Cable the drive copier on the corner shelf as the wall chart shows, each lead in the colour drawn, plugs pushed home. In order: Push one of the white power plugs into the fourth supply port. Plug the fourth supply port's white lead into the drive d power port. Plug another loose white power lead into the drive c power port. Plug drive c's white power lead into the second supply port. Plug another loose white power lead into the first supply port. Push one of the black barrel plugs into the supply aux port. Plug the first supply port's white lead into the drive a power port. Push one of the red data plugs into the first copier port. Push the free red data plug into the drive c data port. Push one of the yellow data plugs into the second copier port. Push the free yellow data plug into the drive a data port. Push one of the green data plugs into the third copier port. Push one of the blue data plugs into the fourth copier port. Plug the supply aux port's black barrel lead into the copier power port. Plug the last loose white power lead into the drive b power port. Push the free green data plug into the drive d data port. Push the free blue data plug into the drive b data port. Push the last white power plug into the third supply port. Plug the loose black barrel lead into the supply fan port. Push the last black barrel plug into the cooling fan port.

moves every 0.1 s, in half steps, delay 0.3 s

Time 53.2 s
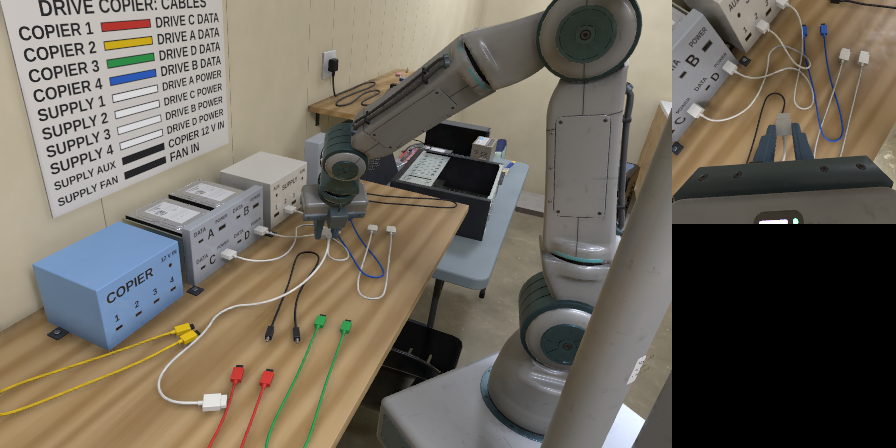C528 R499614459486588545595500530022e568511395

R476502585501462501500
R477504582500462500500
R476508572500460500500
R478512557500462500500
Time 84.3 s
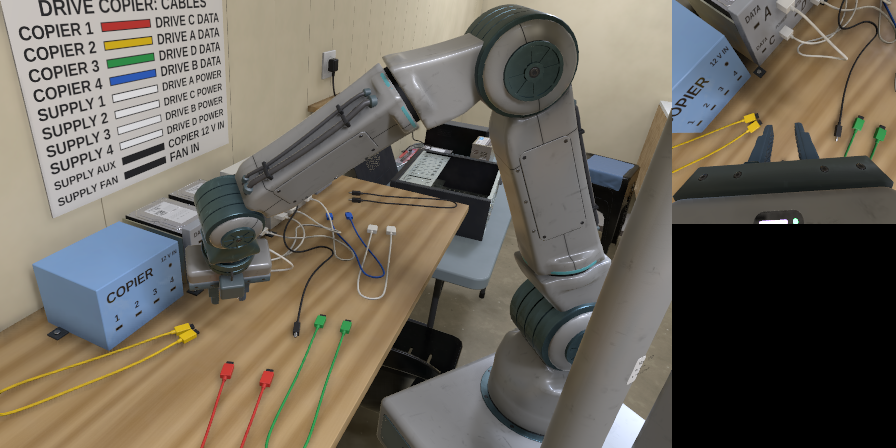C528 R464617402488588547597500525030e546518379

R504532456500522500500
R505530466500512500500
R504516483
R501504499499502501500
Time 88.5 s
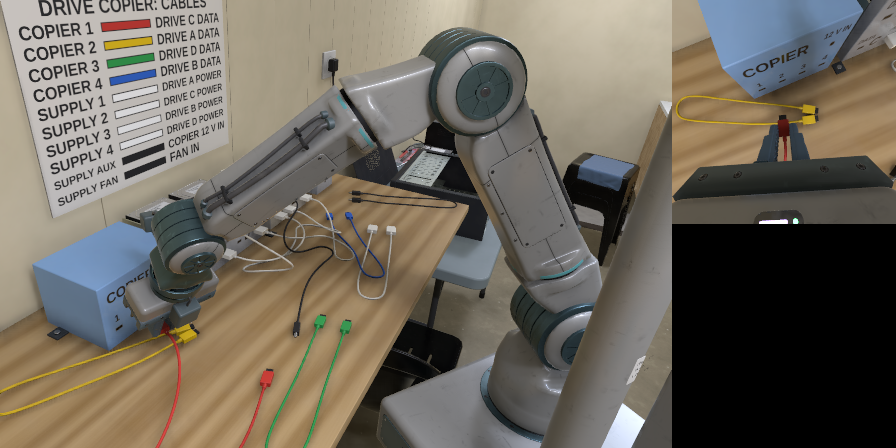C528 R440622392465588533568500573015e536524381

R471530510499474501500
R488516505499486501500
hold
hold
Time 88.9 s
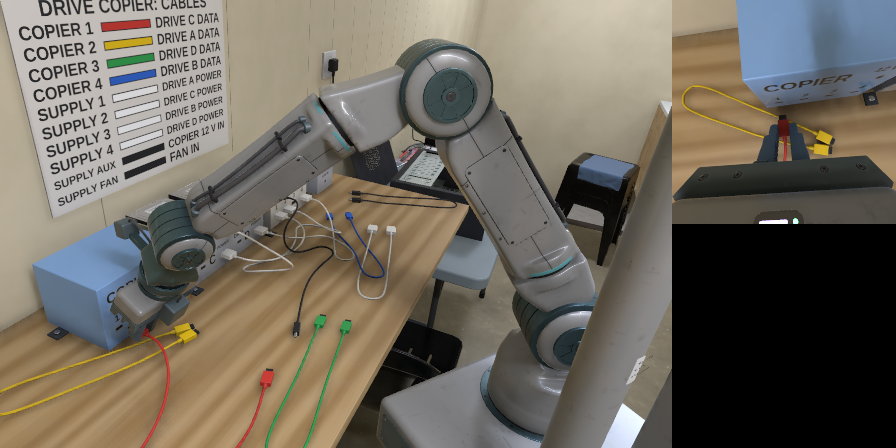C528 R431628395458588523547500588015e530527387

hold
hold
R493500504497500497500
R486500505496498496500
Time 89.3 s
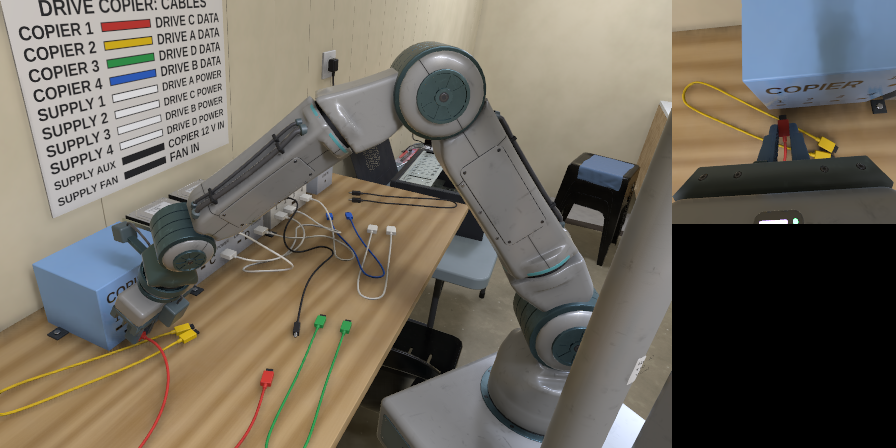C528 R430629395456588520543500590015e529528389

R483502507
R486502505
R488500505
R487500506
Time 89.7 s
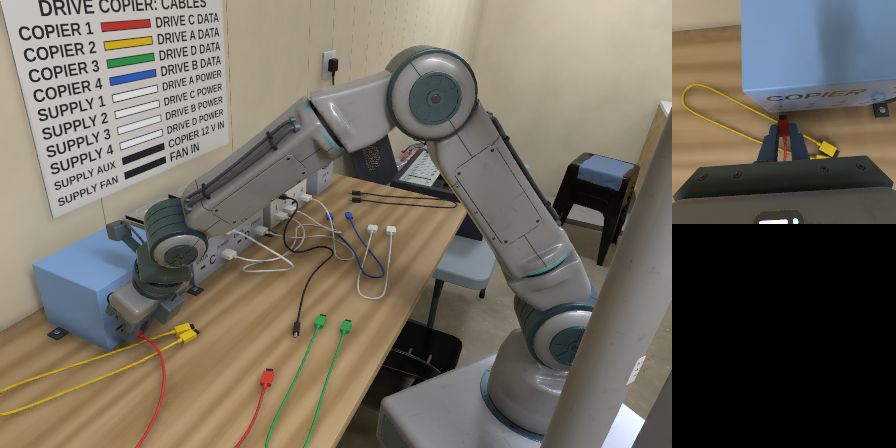C528 R428629396458589519543501591015e527530391

R488500508
R484500509
R480500510
R478500509
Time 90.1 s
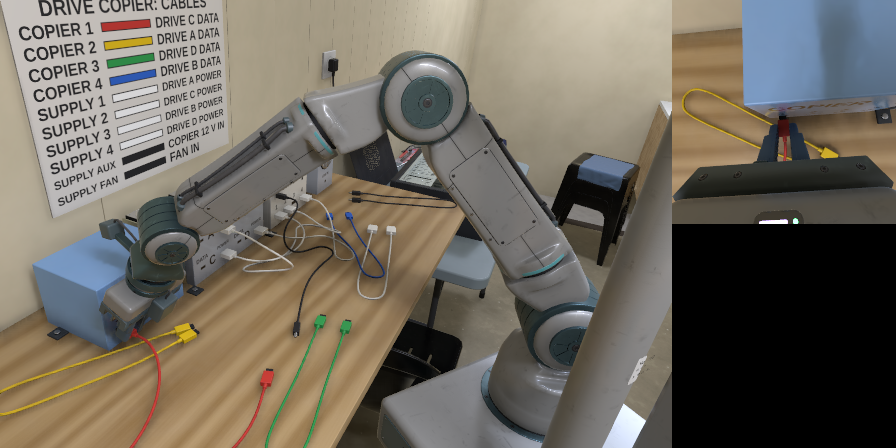C528 R426629396459589518542501591015e525531393

hold
hold
R496500501
R501500499
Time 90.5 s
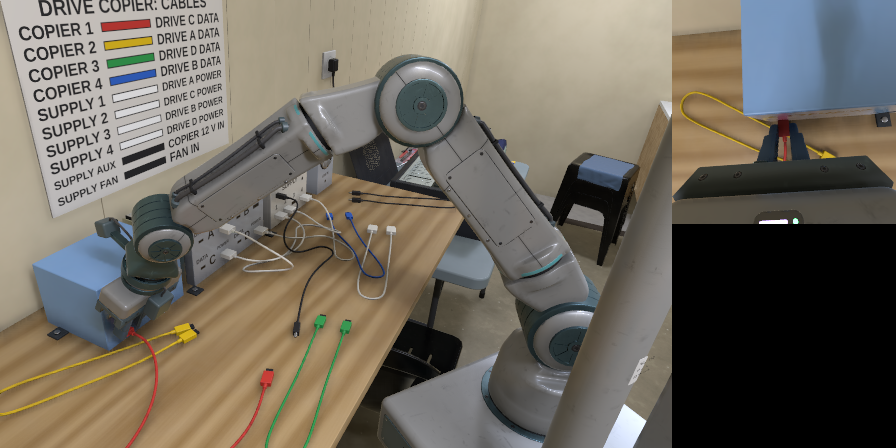C528 R425629397460590518543501590015e524532393

R504500499
R504500499
hold
hold
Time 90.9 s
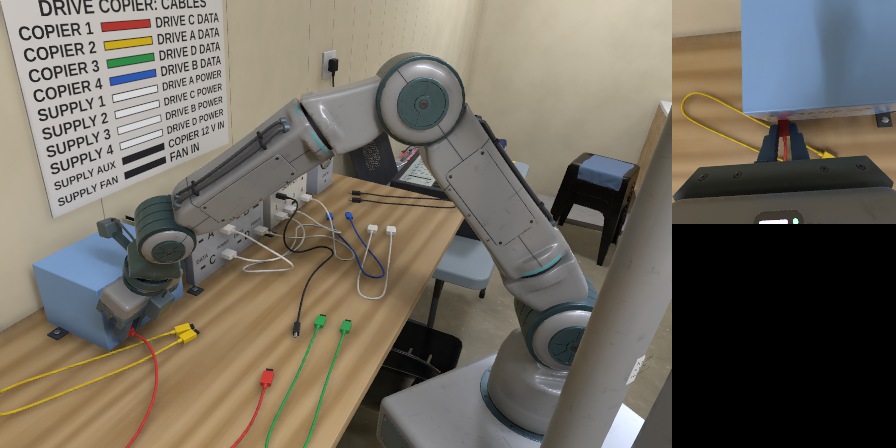C528 R425629397458589519543501590015e525532393

R504500499499500499511
hold
hold
hold
R506488498500502500500
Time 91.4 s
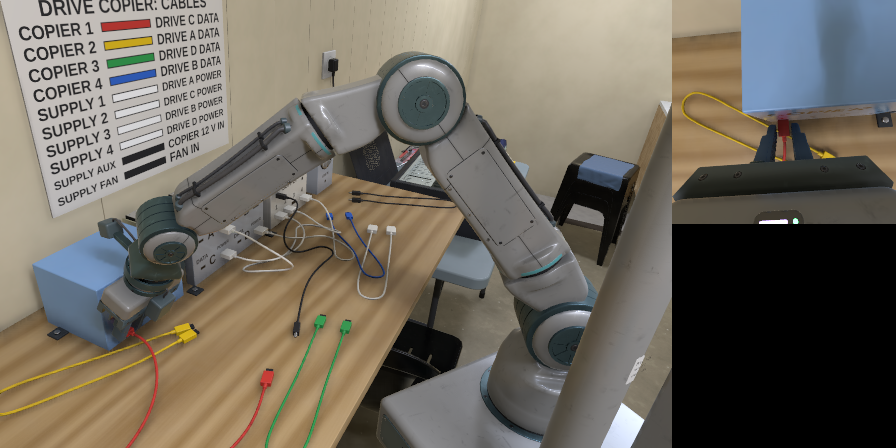C528 R425629397458589518543502590026e525531393

R514468495500506500500
R529456490501514499500
R546462486501522499500
R552474486501528501500
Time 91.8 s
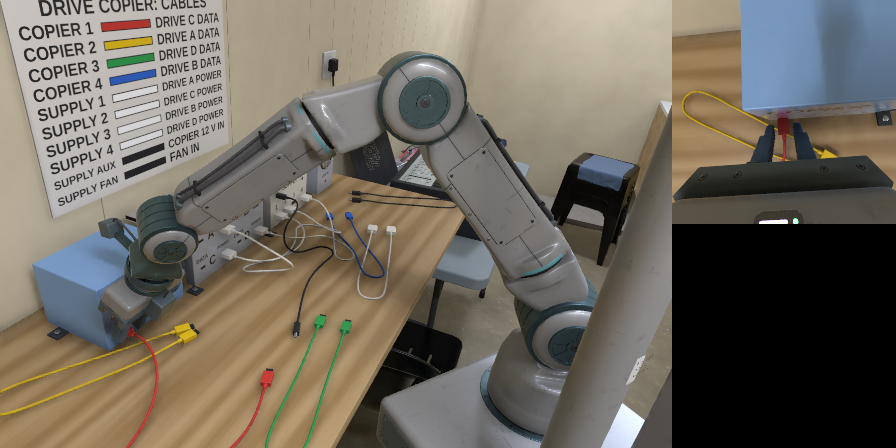C528 R426628397458589518543502590026e526531393

R547486490501534501500
R547496490500538500500
R553500488501538499500
R562500485501538499500
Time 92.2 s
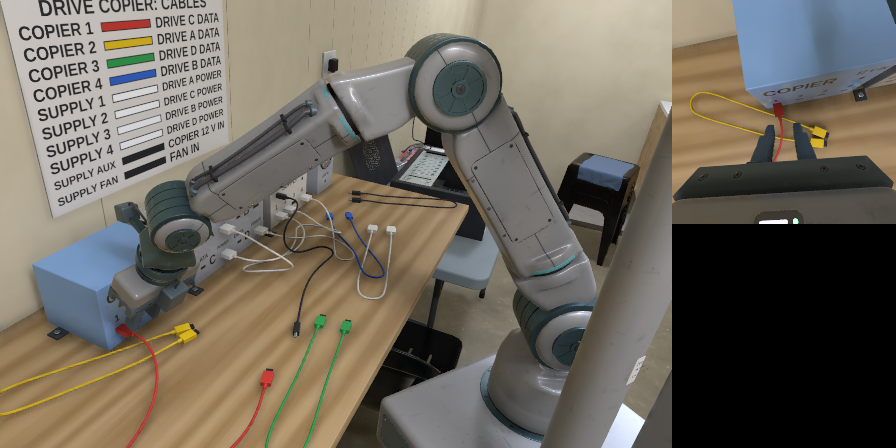C528 R436620394462589526559501581026e535524385

R568498483500538500500
R568498483500538500500
R568500483501538499500
R566500481501538499500
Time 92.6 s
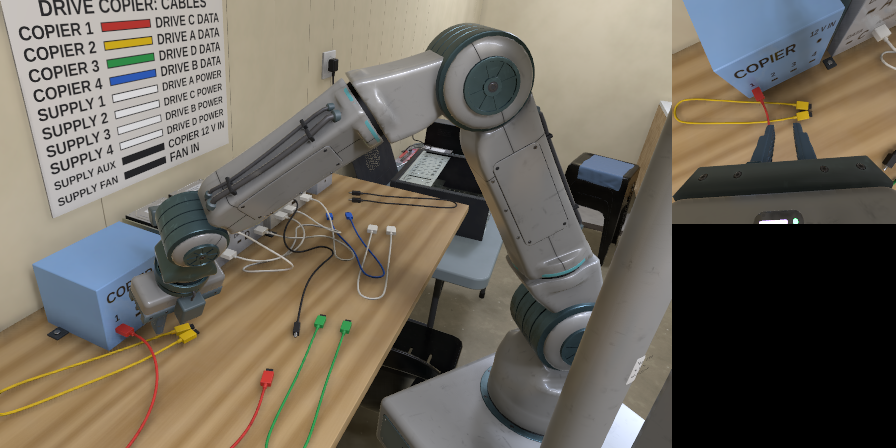C528 R446620391470589535577501564026e538522380

R568500483501538499500
R563500484500538500500
R556502485500538500500
R548502487501538499500
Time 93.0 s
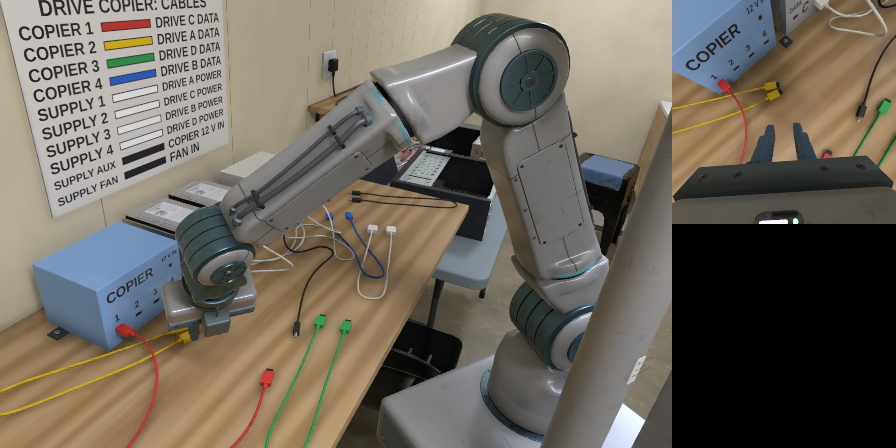C528 R461620388481589542592501539026e544519376

R539502490501536499500
R539510490500532500500
R543522488500526500500
R536524489501518499500
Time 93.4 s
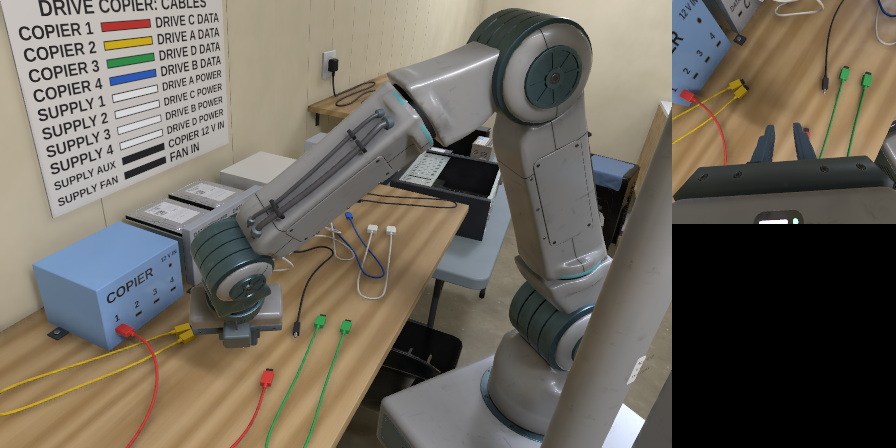C528 R473620384494588546599501512026e547518374

hold
hold
hold
hold
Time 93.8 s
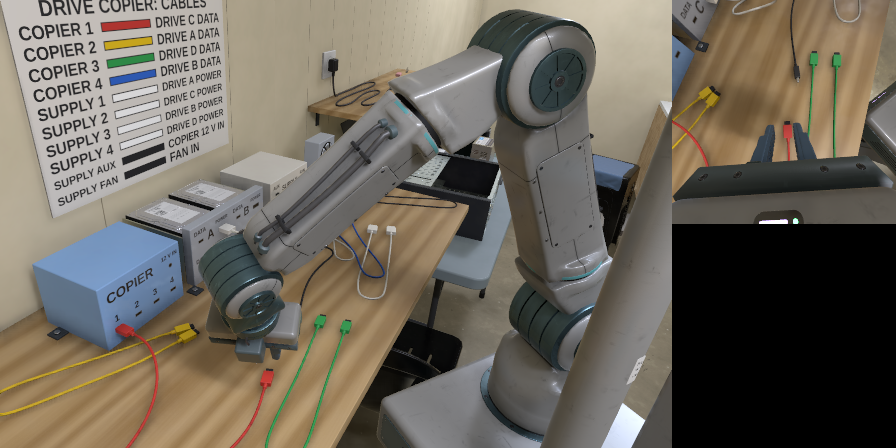C528 R481624382503588547600500492026e547519372

R500518497
R502536496499502501500
R502542496
R500536497
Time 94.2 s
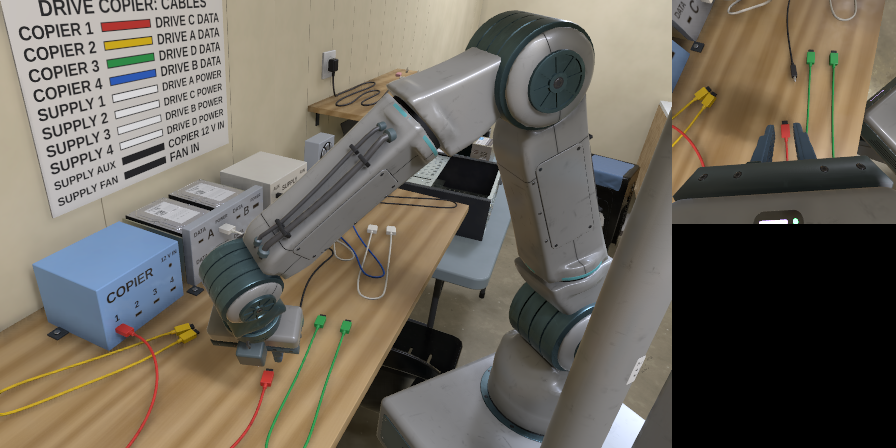C528 R482626382504588547600500491026e546519372

R499530499
R499526499
R501516501
hold
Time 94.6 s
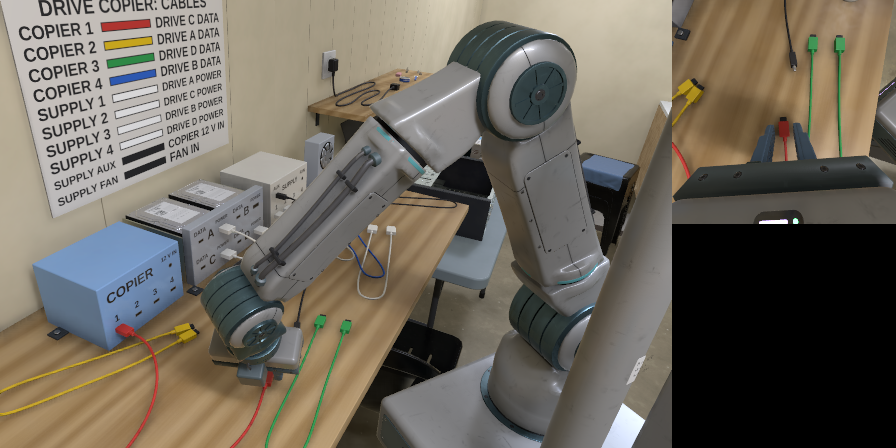C528 R482634381504588547600501490026e542522370

hold
R501502501499500499474
hold
hold
hold
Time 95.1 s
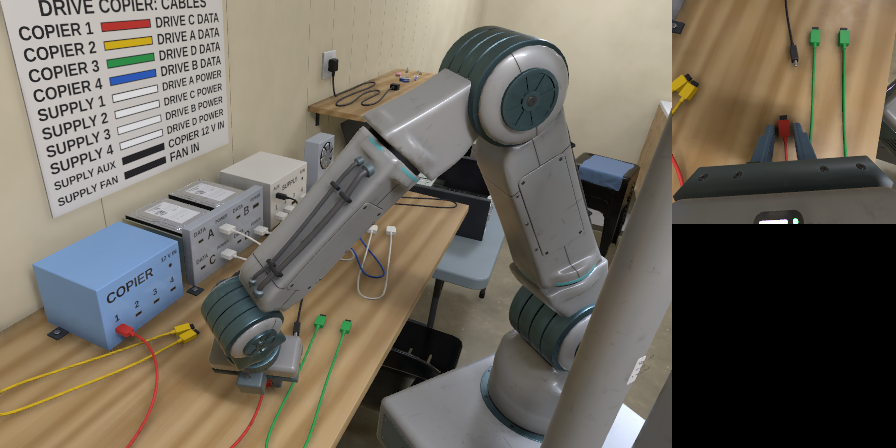C528 R482636381504588547600500490026e541522370

R501488501500498500500
R500466500500494500500
R495444510500486500500
R490434525501476499500
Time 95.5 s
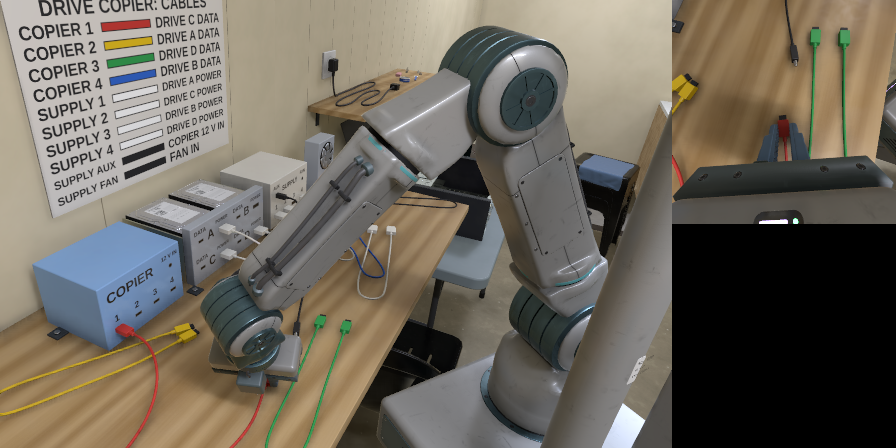C528 R482636381504589546600500490015e541522370

R484446536501468499500
R482470540500466500500
R476490551501464501500
R470496566501462501500
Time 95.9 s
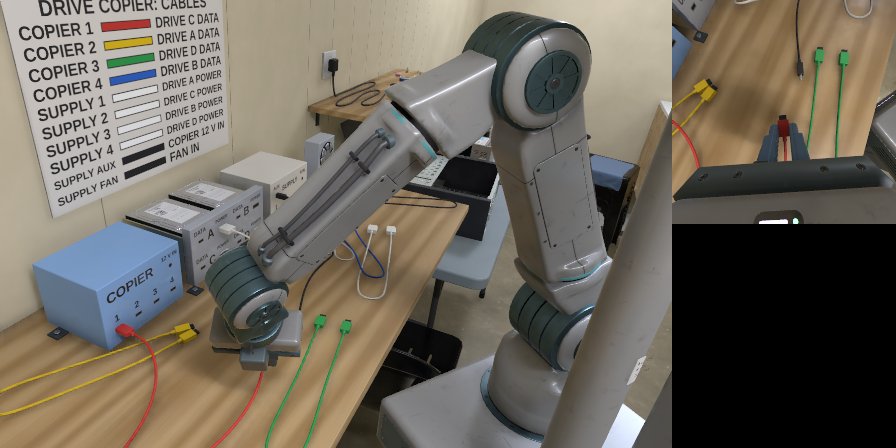C528 R480624385498588547600500504015e549517375

R468500579500462500500
R467500583500462500500
R465500581500462500500
R465500581501464501500
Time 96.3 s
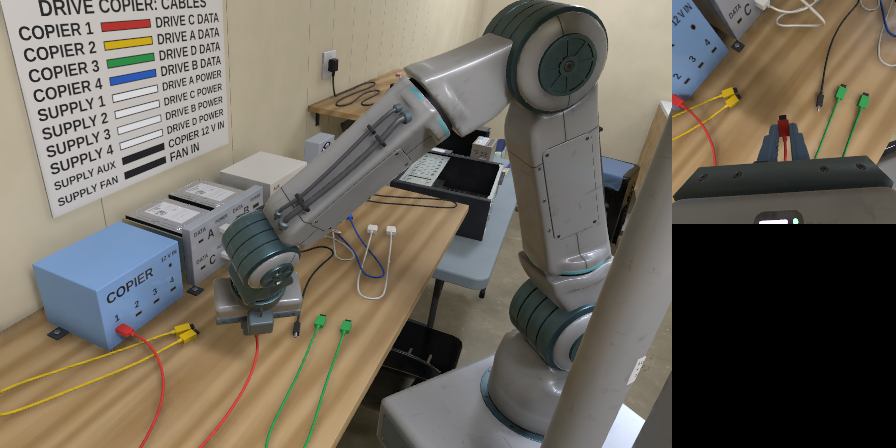C528 R475621395487588545596500528015e552516378

R467500583501464501500
R467498580500462500500
R468498576500462500500
R470500569501462501500
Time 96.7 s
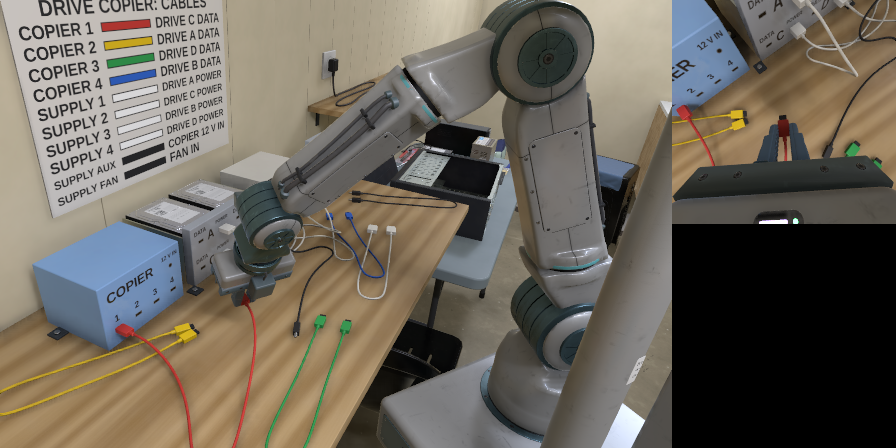C528 R467621415473588539583500556015e551516387

R472506559501464501500
R473512551500466500500
R470524542500470500500
R468538536499474501500
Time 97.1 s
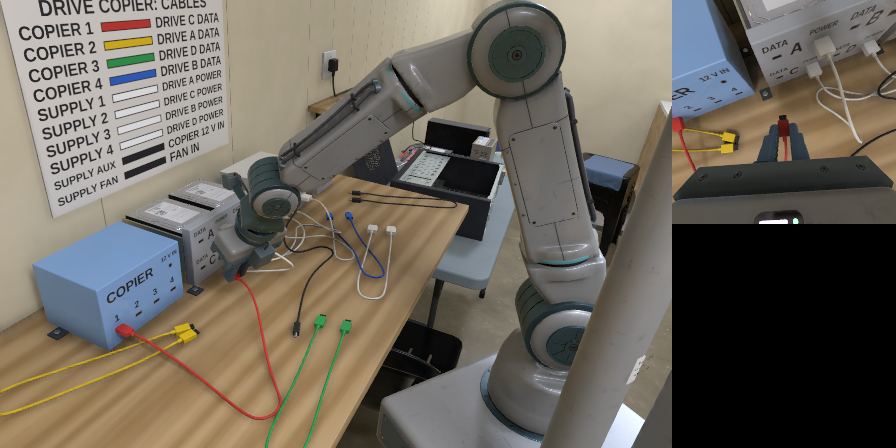C528 R460621429464588532566500575015e550517394

R473536524499480501500
hold
hold
hold
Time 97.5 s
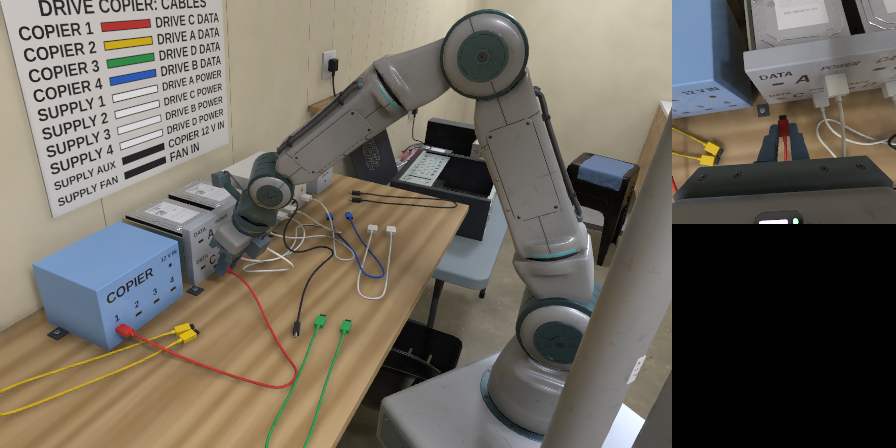C528 R454626439458588523547500588015e545521406

R500500500
hold
R496500501500500497500
R487500506498500494500
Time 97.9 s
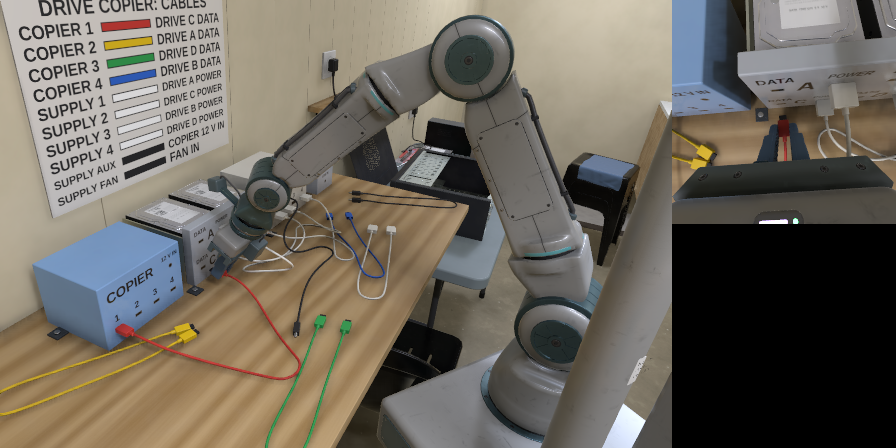C528 R452629440456588521544500590015e544522409

R483502507496500493500
R484502509497500497500
R487498506
R487498506
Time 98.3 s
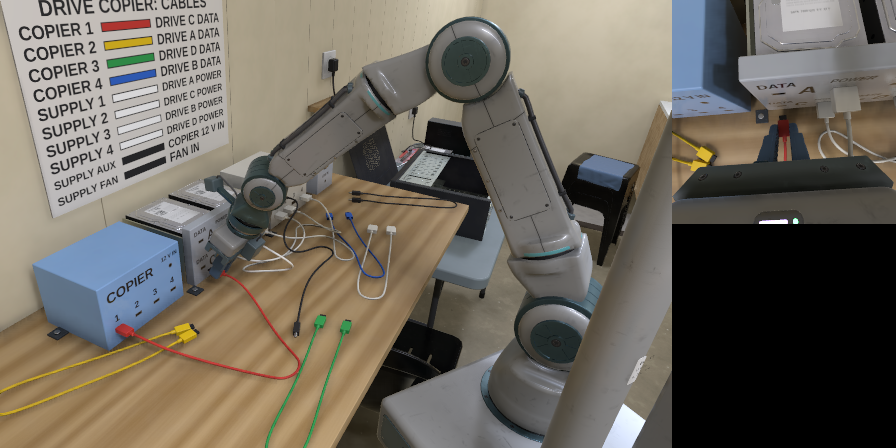C528 R451629440458589520544500590015e543523410

R487500506
R485500508
R484500509
R482500510
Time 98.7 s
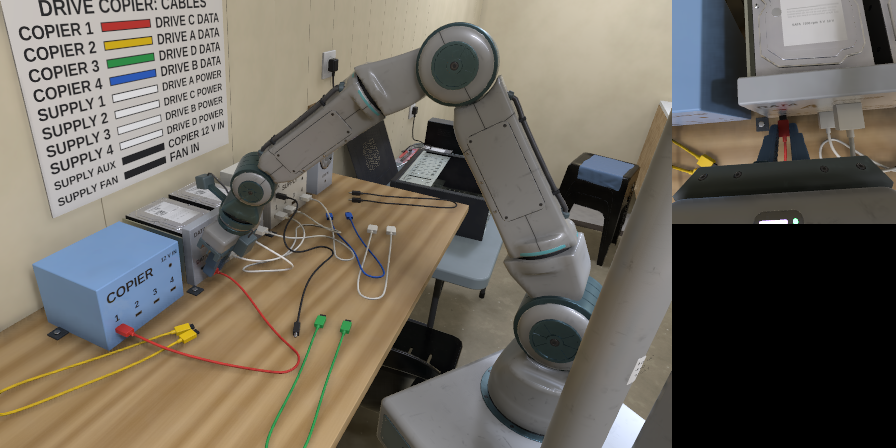C528 R448629442460590519544500590015e541525412

R480502510
hold
R491500505
R499500501
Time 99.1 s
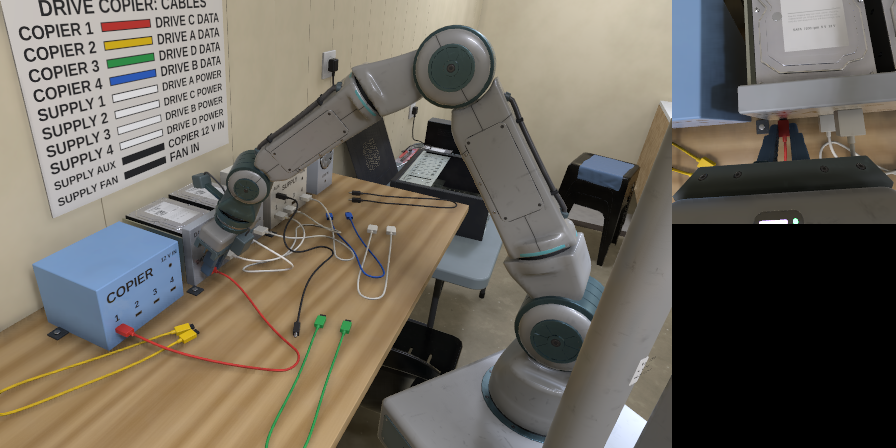C528 R447629443461590519544500590015e539526414

R504500499
hold
hold
R504500499500500500510
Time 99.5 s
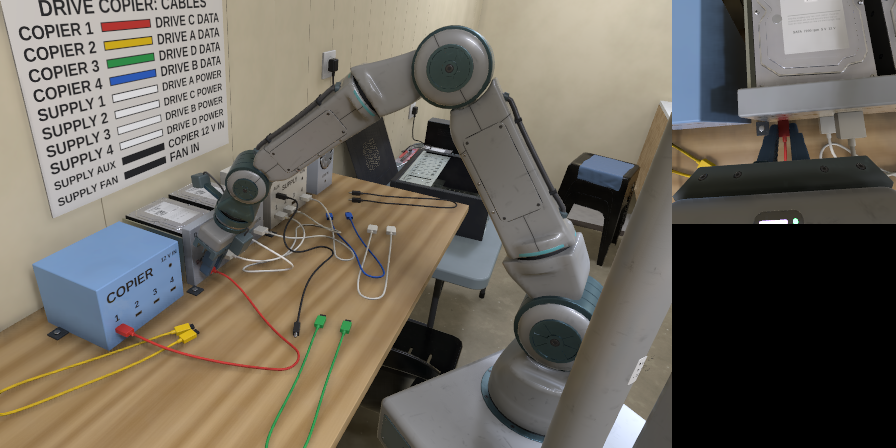C528 R447629443460590519544500590015e540525413

hold
hold
hold
R500498500
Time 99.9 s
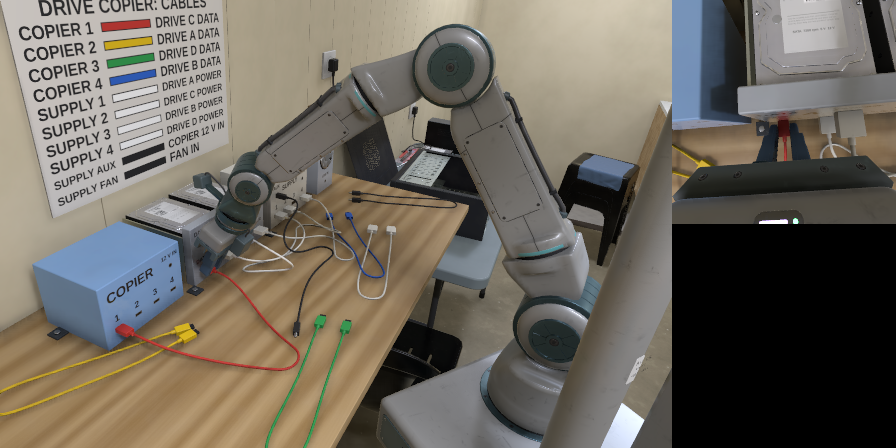C528 R447629442459589519544501590025e540525413

R509482498499504499500
R516466491499510499500
R517462483496522498500
R510468475493532498500
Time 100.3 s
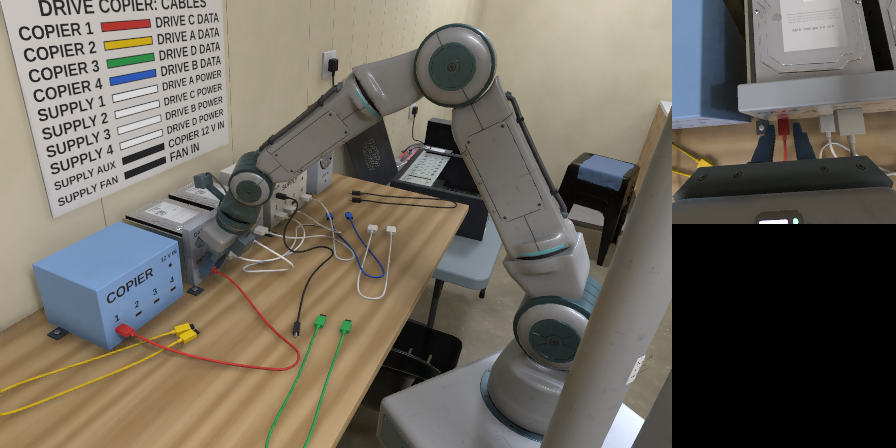C528 R447627442460589520545501589025e541524412

R499480474493534498500
R494490476493536498500
R493496477493536498500
R493500477494536500500
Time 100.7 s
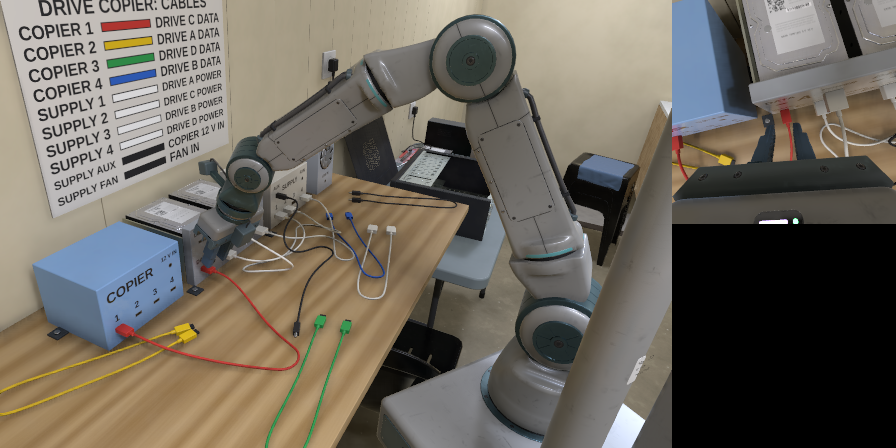C528 R450621438464591523560503580025e543522407

R490500474494536500500
R489500470493536501500
R489500467493536501500
R488500465493536501500
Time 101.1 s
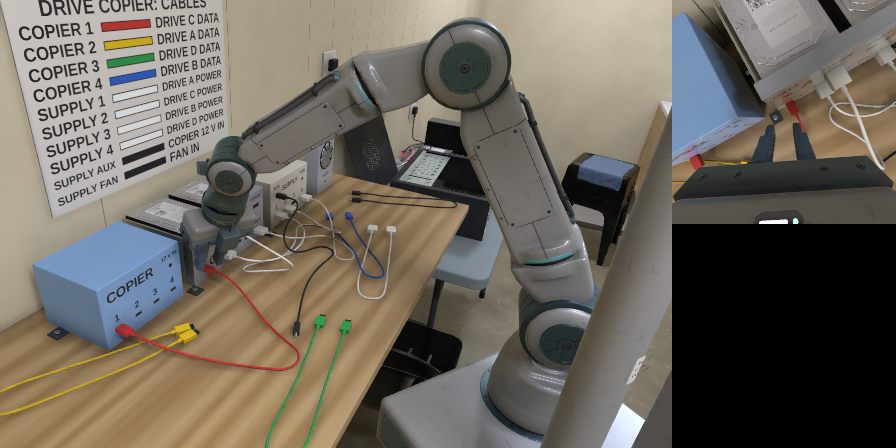C528 R448620433472592527579506561025e540522401

R485500465493536504500
R485502465493536504500
R487502464494536502500
R487500464494536502500
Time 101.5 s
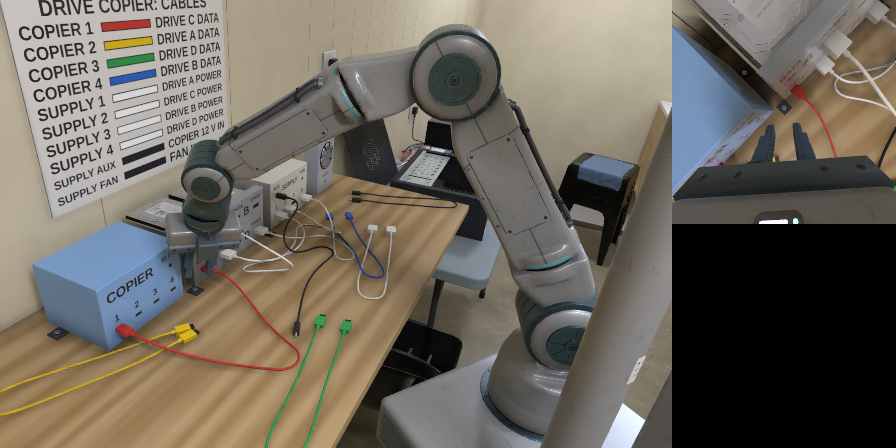C528 R446620426479594528592510537025e535524396

R485500462494536505500
R485500465494536505500
R488500468494536505500
R489502472496536504500
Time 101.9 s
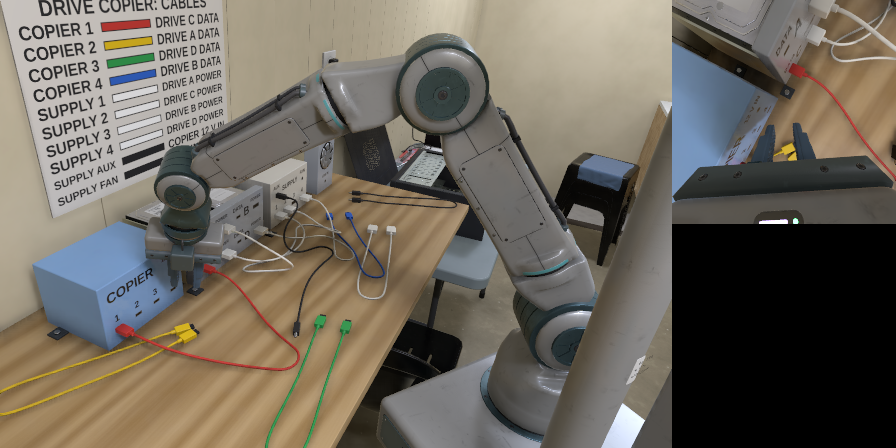C528 R443620418484594529599513510025e531527391

R492502475497536505500
R493502480497536505500
R494502481495534507500
R491504478497534508500
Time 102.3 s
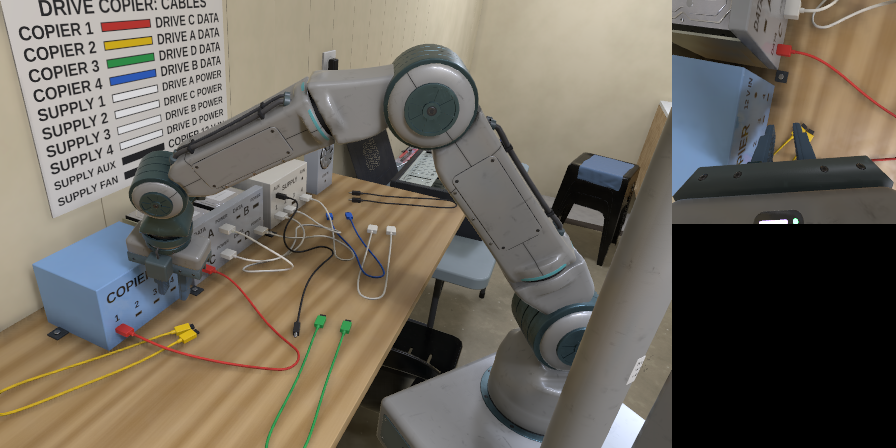C528 R440621410489595529596517478025e526530385

R489512472498532507500
R485518465498526504500
R489514478500514503500
hold
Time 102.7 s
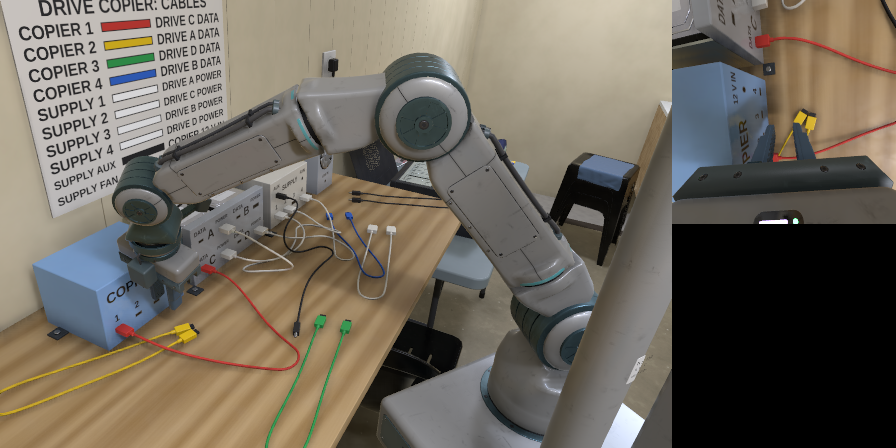C528 R438622405492595529586521454025e524533381

hold
hold
R500522497
R502542496
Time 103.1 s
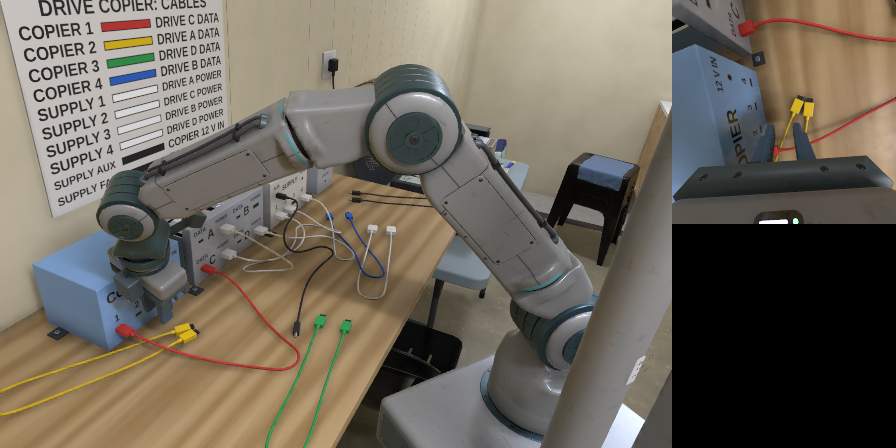C528 R436624402493595529583522449025e522534379

R501544499
R503534500
R504524502499500499500
R507514505
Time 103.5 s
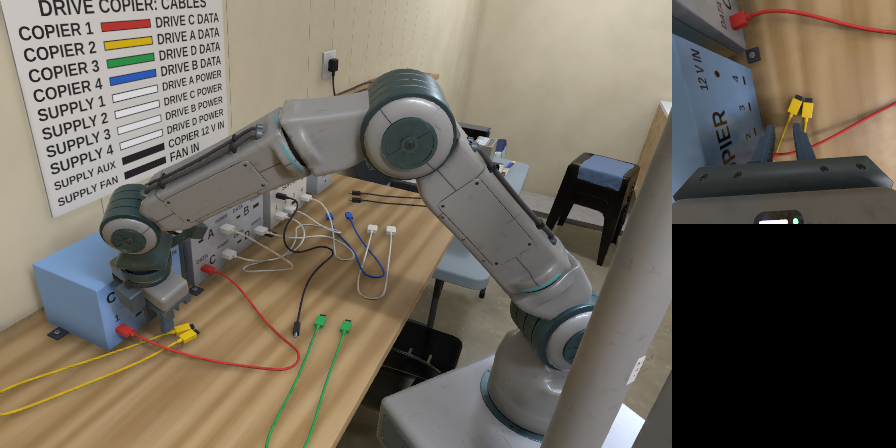C528 R437630402493595529583522449025e521536379

R508506506497500497500
R510502505496500496500
R514500507496500490500
R519502510498502483500
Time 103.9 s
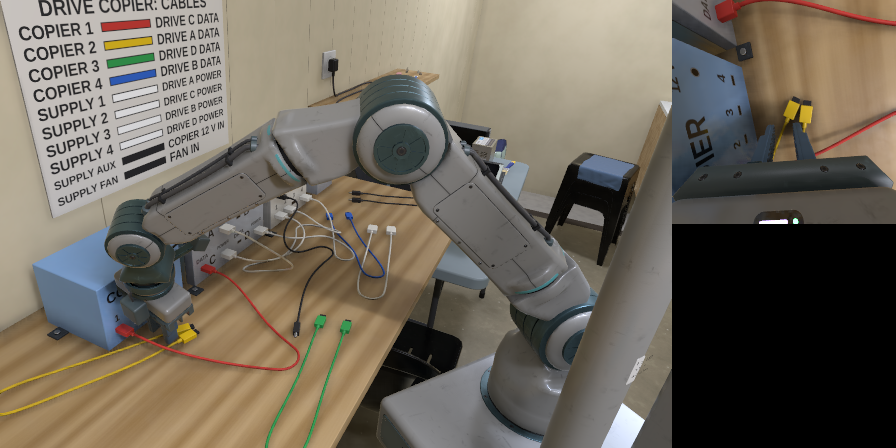C528 R438635403494596529583521449025e519537379

R522502510503502476500
R522502510509502474500
R521500506514502474500
R520498504518502476500
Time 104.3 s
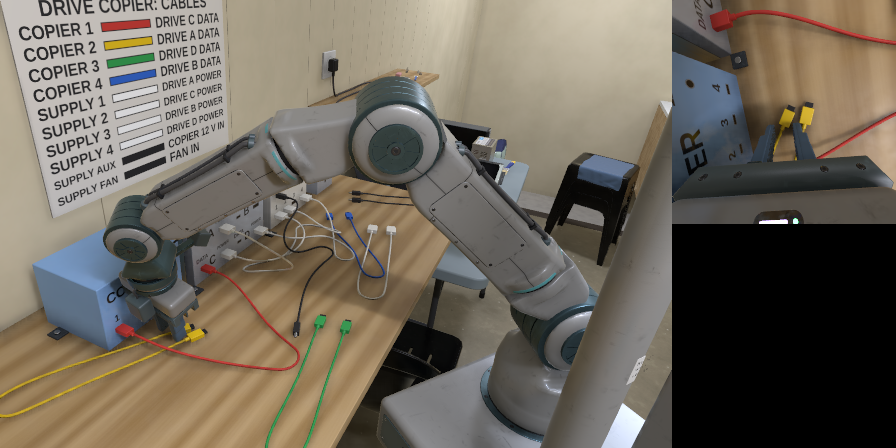C528 R442635404506596527585510448025e517539381

R514502501515502481500
R507506502511500488500
R504504502
R503502500501500499500
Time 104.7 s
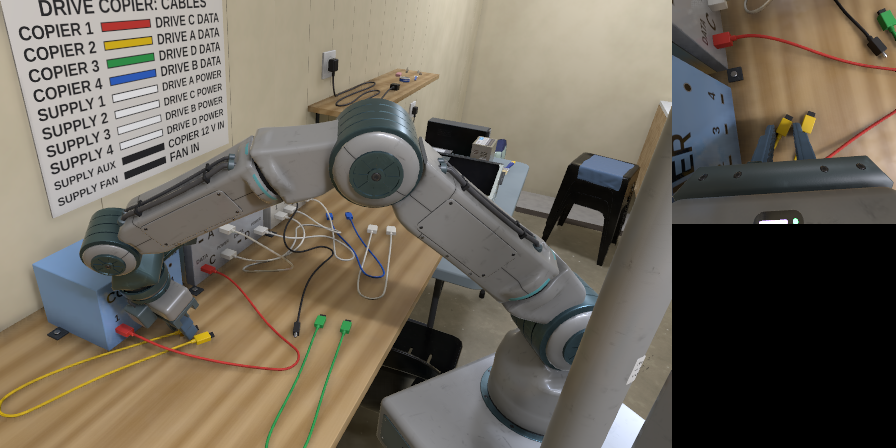C528 R445635405521591537585502447025e513544378

hold
hold
R501502501500500500490
R501502501500500500490
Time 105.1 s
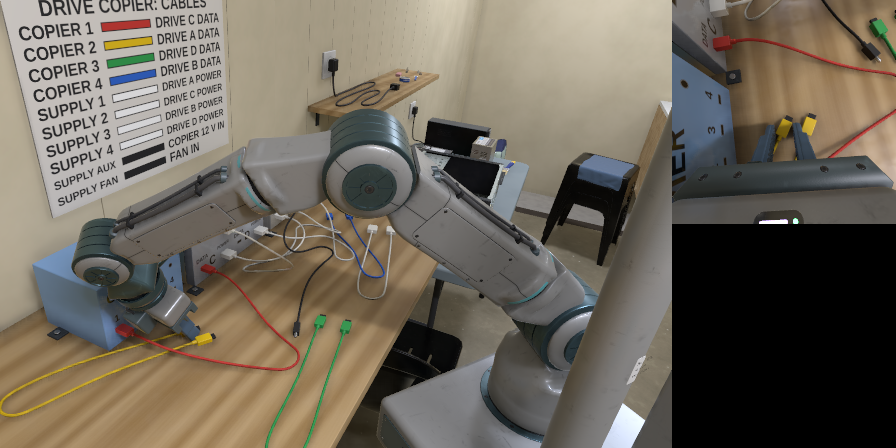C528 R446635405524588540585500447025e511547376

R500502500500500500484
hold
hold
hold
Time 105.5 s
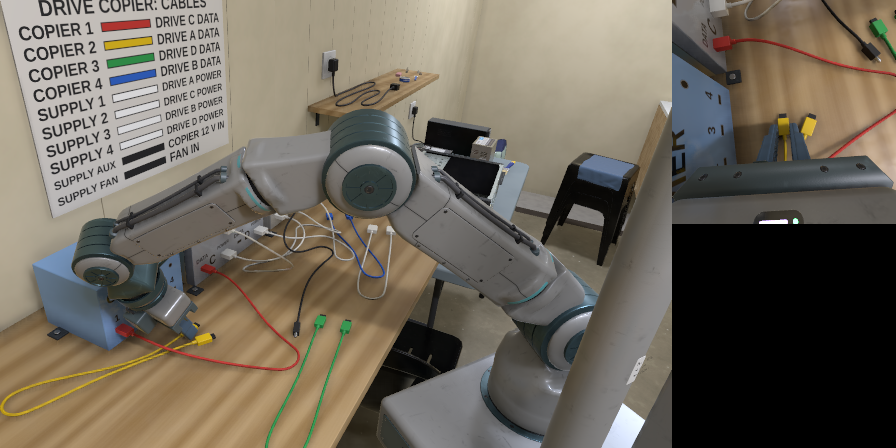C528 R446635405524588540585500447015e511547376

R499498501
R499484501500496500500
R500470503500492500500
R501474501
R500490500500498500500
hold
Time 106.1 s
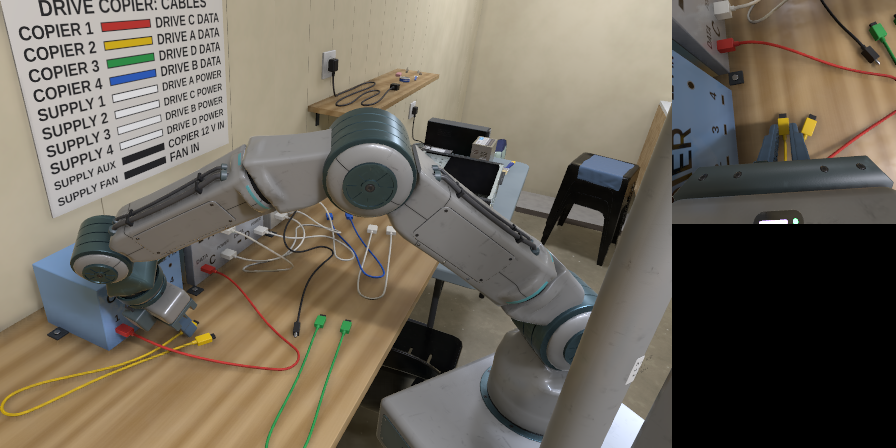C528 R446632406523588541587500450015e512545376

hold
hold
R500494500500484500500
R499488501500468500500
